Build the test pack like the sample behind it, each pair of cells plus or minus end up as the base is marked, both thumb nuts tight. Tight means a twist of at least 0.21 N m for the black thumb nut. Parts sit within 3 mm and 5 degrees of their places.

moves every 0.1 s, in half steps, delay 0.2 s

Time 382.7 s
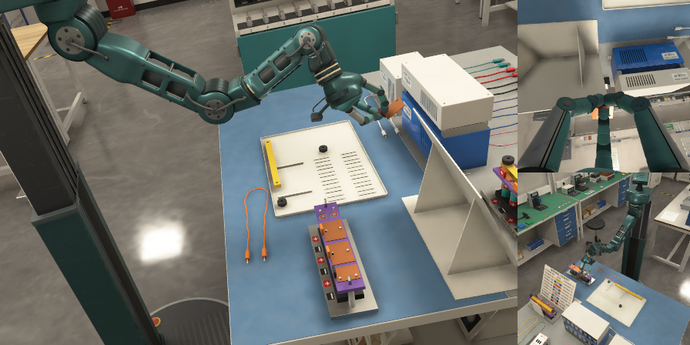C534 R546648505567573516528455585002t500493650i506504649m488507653e453626511

R436562464482494535500
R427566456482496538500
R425564451484498539500
R422564446485500540500
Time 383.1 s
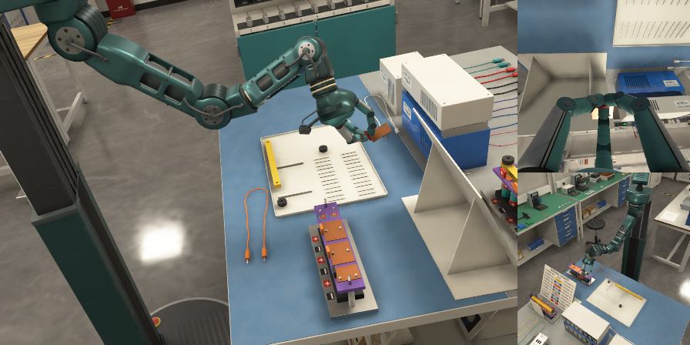C534 R535659499551585511532469590002t500493650i506504649m488507653e450629510

R425560443486502539500
R424560444491504537500
R427558453496504531500
R436552464498504526500
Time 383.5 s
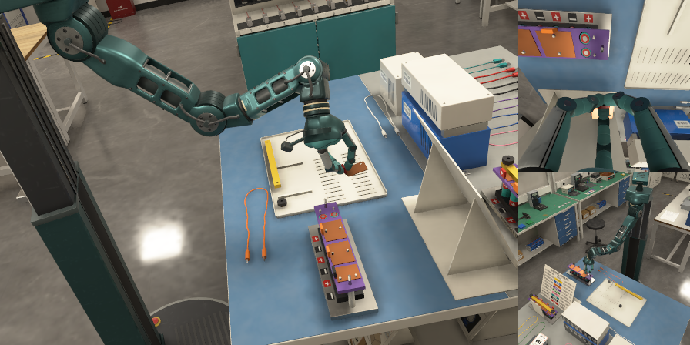C534 R517675486522598500538491592002t500493650i506504649m488507653e446632506

R448546474501504520500
R468536485502504513500
R480528493
R491516498500500503500
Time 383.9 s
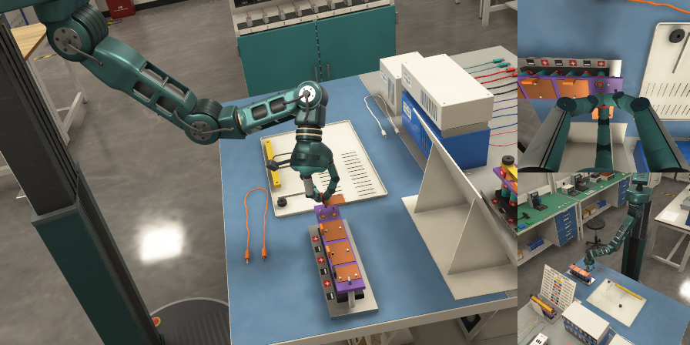C534 R504685479504600500542498591002t500493650i506504649m488507653e443635504

hold
hold
hold
hold
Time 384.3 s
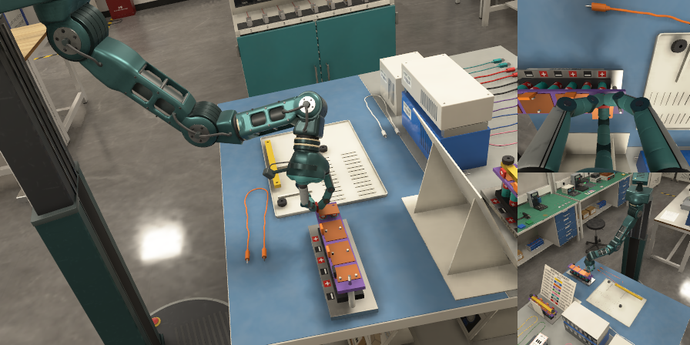C534 R502688478502600500542499591002t500493650i506504649m488507653e443636503

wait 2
R499502501506500497500
R497506500511498494500
R496510499512498492500
R496510499512498492500
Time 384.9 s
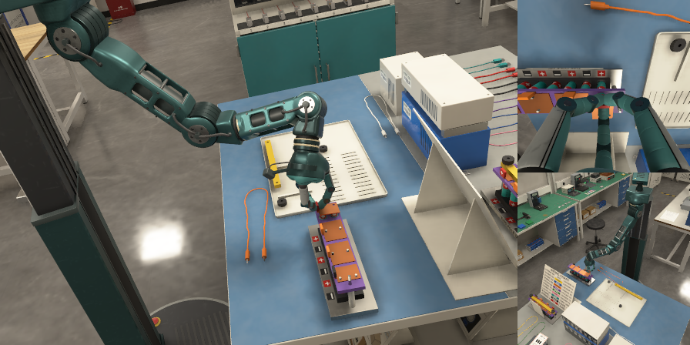C534 R502689479504600504541495591002t500493650i506504649m488507653e442636503

R497508500
R499504499
R500504500
R500504500
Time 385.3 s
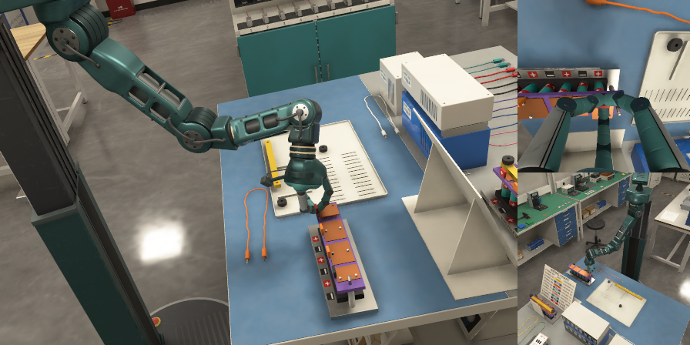C534 R501691479508599509540488591002t500493650i506504649m488507653e440638501

R500504500
R500506500
R500506500
R500506500
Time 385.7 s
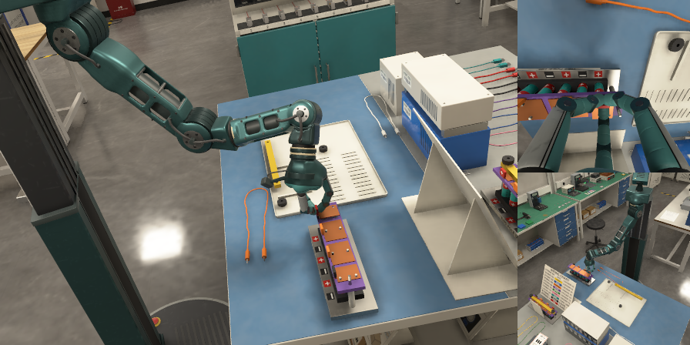C534 R501692479508599509540488591002t500493650i506504649m488507653e439638501

R500506500
hold
hold
R500500500
